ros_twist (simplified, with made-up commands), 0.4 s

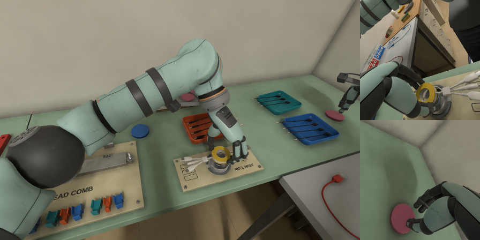R 683 -590 41, -1 -1 -100, 72 -69 0, 22, tips 13 22 105, 18 56 105, 4 56 105. L 511 -130 56, 1 0 -100, 71 70 1, 37, tips 14 -14 104, 18 -64 105, 3 -64 105. Base. Camera 287 -9 368, 74 -7 -67, -7 -100 3

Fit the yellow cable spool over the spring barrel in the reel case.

right_twist: {linear: {x: 0.000, y: 0.000, z: 0.000}, angular: {x: 0.00, y: 0.00, z: 0.00}}
right_gripper: {position: 0.022}
right_thumb: {thumb_x: 0.000, thumb_y: 0.000, thumb_z: 0.000}
right_index: {index_x: 0.000, index_y: 0.000, index_z: 0.000}
right_middle: {middle_x: 0.000, middle_y: 0.000, middle_z: 0.000}
left_twist: {linear: {x: -0.001, y: -0.004, z: -0.039}, angular: {x: 0.01, y: 0.00, z: -0.07}}
left_gripper: {position: 0.022}
left_thumb: {thumb_x: 0.000, thumb_y: 0.000, thumb_z: 0.000}
left_index: {index_x: 0.000, index_y: 0.000, index_z: 0.000}
left_middle: {middle_x: 0.000, middle_y: 0.000, middle_z: 0.000}
cmd_vel: {linear: {x: 0.000, y: 0.000}, angular: {z: 0.000}}
